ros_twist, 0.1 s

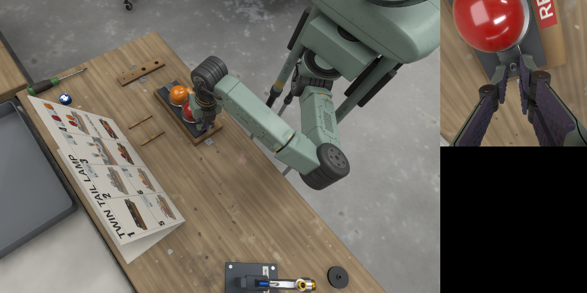R 587 -138 931, 0 0 -100, -90 44 0, 14. Camera 917 151 1714, -37 -23 -90, -71 69 11

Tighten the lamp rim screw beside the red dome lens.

twist: {linear: {x: -0.004, y: -0.003, z: 0.000}, angular: {x: 0.00, y: 0.00, z: -0.07}}
gripper: {position: 0.023}
